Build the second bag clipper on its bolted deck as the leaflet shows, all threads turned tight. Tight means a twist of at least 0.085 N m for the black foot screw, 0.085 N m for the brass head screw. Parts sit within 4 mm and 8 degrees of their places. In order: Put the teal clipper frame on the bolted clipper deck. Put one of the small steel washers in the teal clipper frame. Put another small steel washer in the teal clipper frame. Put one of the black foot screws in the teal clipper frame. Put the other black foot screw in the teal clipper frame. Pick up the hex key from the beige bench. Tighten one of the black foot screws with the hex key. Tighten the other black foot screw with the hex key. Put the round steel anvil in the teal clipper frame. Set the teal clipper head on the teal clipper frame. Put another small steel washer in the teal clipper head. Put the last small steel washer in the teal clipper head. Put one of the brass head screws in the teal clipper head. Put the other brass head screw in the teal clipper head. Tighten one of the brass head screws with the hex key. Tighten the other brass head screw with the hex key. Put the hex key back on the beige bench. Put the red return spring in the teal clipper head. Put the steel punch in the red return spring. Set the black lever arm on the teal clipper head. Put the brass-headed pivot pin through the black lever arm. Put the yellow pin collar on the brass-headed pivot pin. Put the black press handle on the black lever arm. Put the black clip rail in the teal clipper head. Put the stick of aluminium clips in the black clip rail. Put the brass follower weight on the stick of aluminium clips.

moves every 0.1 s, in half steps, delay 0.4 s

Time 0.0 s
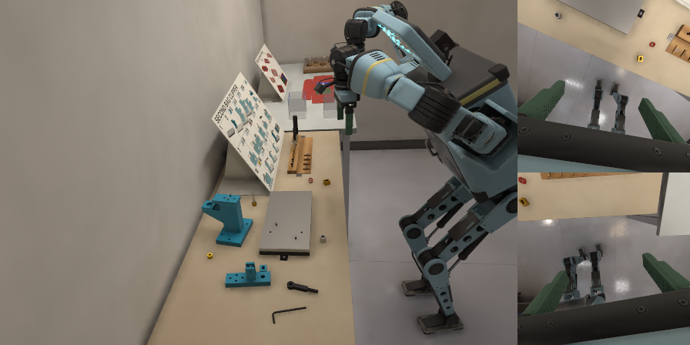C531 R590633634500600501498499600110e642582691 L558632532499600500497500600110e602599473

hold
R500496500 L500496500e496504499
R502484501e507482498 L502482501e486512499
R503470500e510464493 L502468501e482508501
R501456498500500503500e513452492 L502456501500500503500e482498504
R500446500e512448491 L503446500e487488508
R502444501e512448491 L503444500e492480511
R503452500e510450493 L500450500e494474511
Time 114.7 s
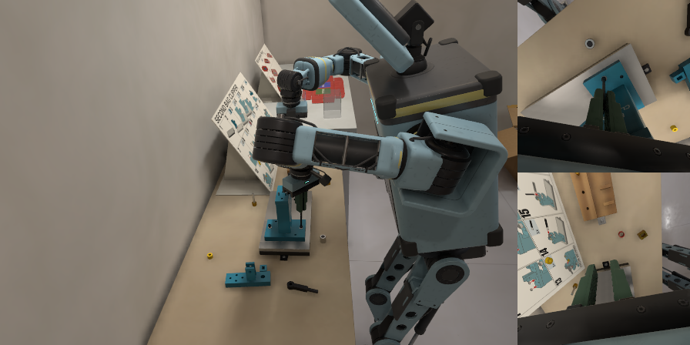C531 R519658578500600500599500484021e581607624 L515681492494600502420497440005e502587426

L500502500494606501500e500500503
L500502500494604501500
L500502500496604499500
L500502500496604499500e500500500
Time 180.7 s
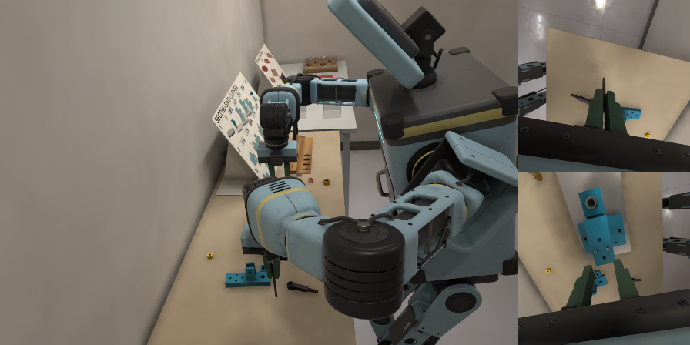C531 R502653488500600500599500484030e526608562 L491659402499600501401499515004e524587335

hold
hold
R500500503
hold
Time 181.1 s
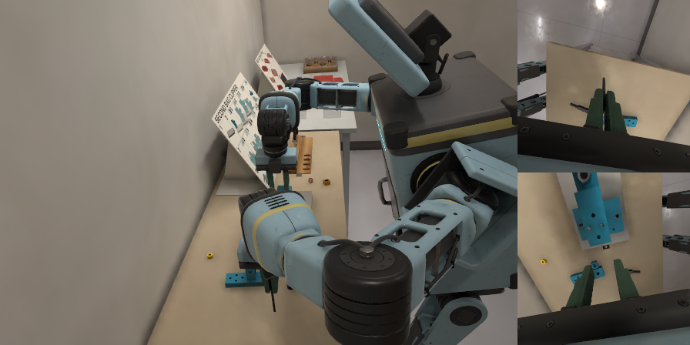C531 R500653479500600501599500484030e525608552 L490659393499600501401499515004e522587326

hold
hold
hold
hold
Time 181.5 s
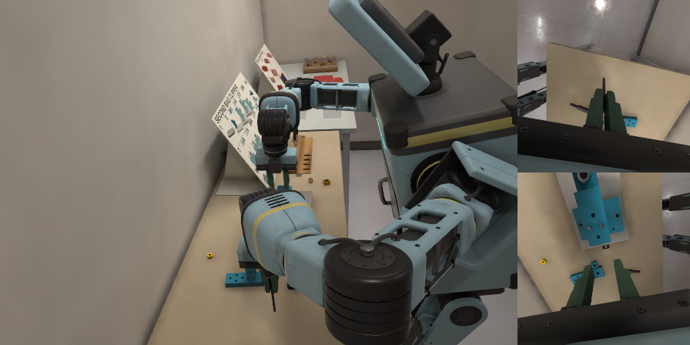C531 R501653480500600500599500484030e525608551 L490659394499600501401499515004e522587325

R488514486500520500518
R473532469500542500500
R458552453500566500500
R445562443500582500500
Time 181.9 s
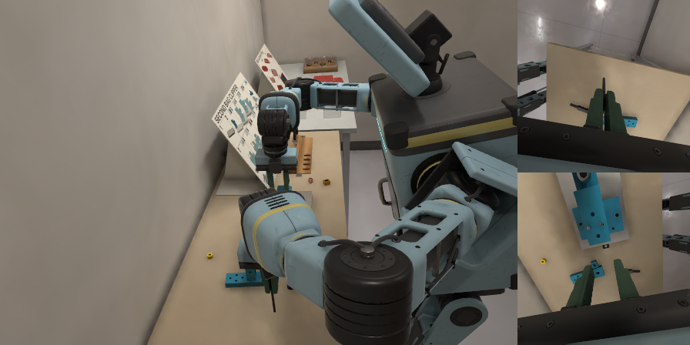C531 R501653479500600500599500484030e525608551 L490659393499600501401499515004e522587325

R440568437499590502500
R440568434500592503500
R440568434500594503500
R441568435499592502500
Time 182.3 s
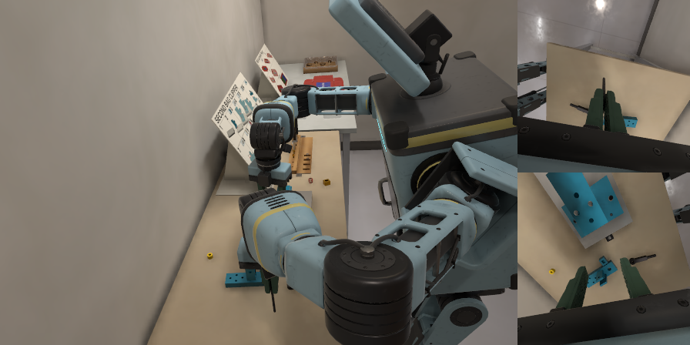C531 R494661472500600500586500449048e522612545 L490659393499600501401499515004e522587325

R450568444499582502500
R458564456499566502500
R475554473499538502500
R490544490499514502500
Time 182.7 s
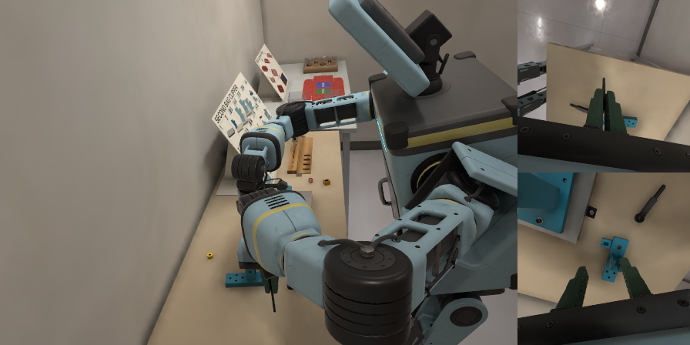C531 R480675458500600500534500406048e517620528 L490659393499600501401499515004e522587325

R498524499
hold
hold
hold
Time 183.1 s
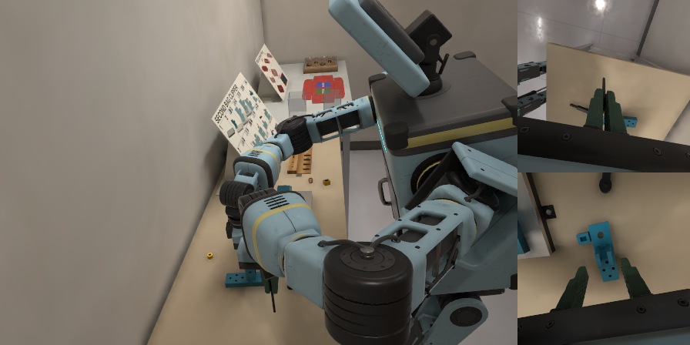C531 R473688450500600499494499400048e516627513 L490659393499600501401499515004e522587325

R497514500502500501500
R497528500
R498540499
R498542499
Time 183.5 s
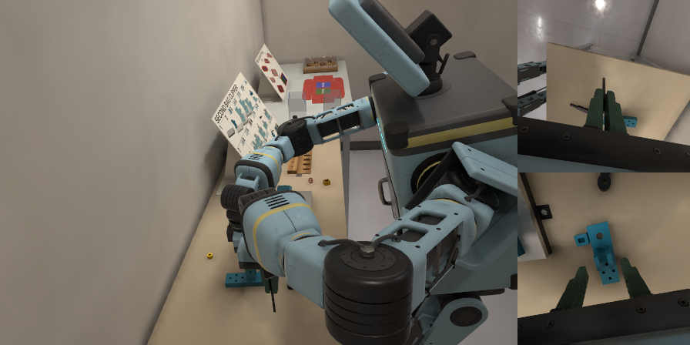C531 R473690450499600499494499400048e517628513 L490659393499600501401499515004e522587325

R500534500
R500518500
R500506500
hold
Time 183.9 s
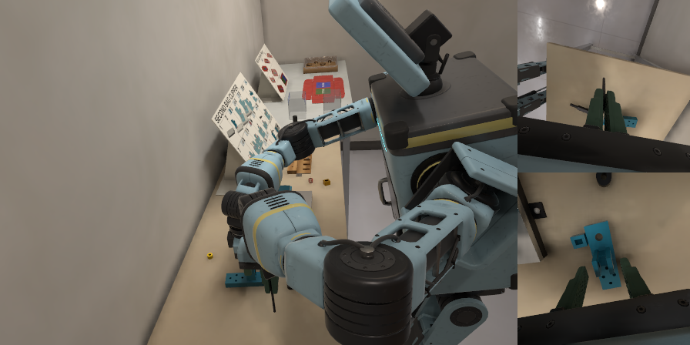C531 R472696450499600500494500400048e517631512 L490659393499600501401499515004e522587325

hold
R500500500500500500460
R500500500500500500460
R500500500500500500460
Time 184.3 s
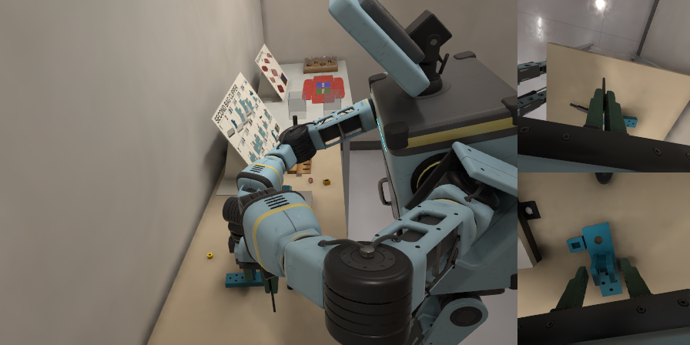C531 R472700450499600500494500400048e518633511 L490659393499600501401499515004e522587325

R500500500500500500470
hold
hold
hold
hold
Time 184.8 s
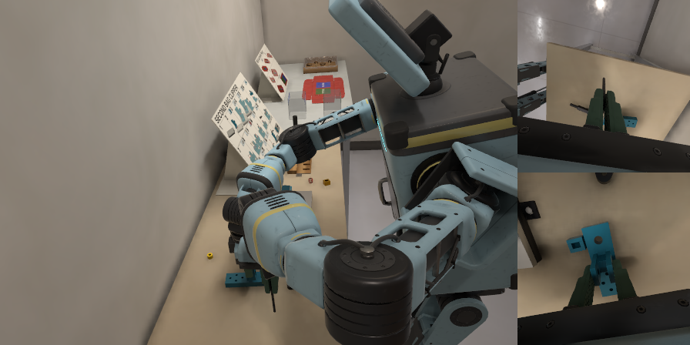C531 R472700450499600500494500400027e518633511 L490659393499600501401499515004e522587325

R500484500
R500466500
R500448503
R504438508500496500500
R513428520500480500500
R519420535500464500500
R526412548501452498500
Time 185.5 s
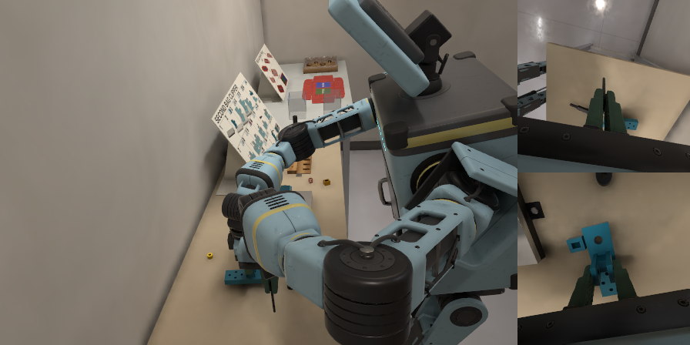C531 R472697450499600500494500400027e518632511 L490659393499600501401499515004e522587325

R532408554501446498500
R533406555500444500500
R534408558500442500500
R532408560501442498500
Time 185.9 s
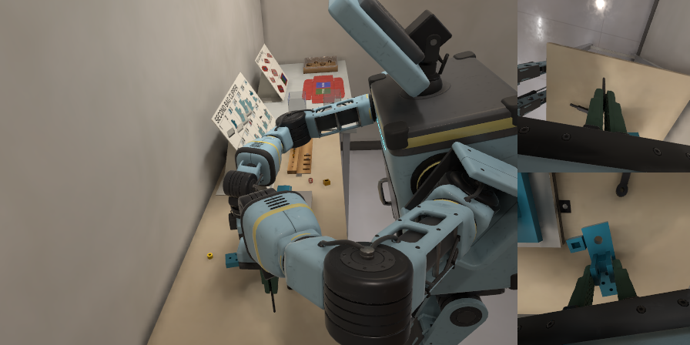C531 R476680455499600500513500401027e516624519 L490659393499600501401499515004e522587325

R536412565501442498500
R543426573501440498500
R547444584500438500500
R553466593498438499500
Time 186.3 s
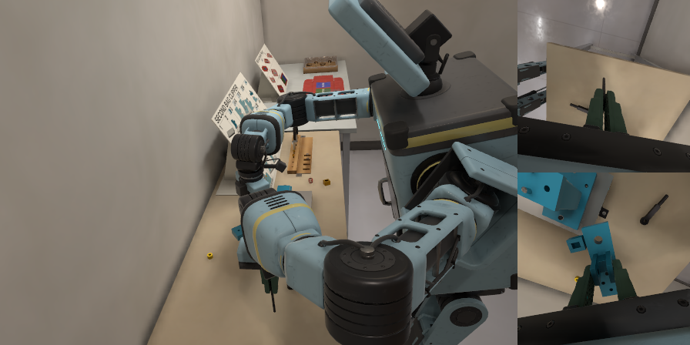C531 R483660467498600500552501415027e518614534 L490659393499600501401499515004e522587325

R556482598500440497500
R554498594501444498500
R547508584501450498500
R530522550501468498500
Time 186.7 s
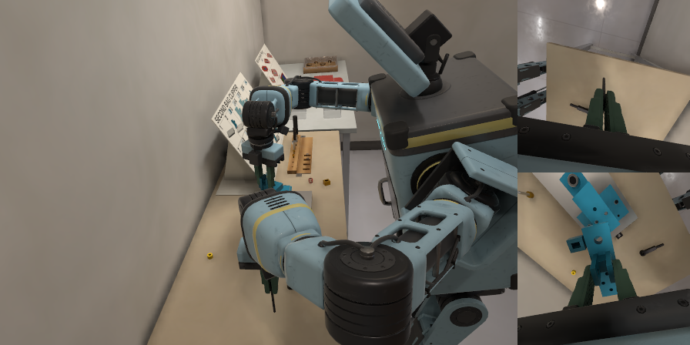C531 R493646484498600500584501446027e524606549 L490659393499600501401499515004e522587325

R513532520
R502524504
hold
hold
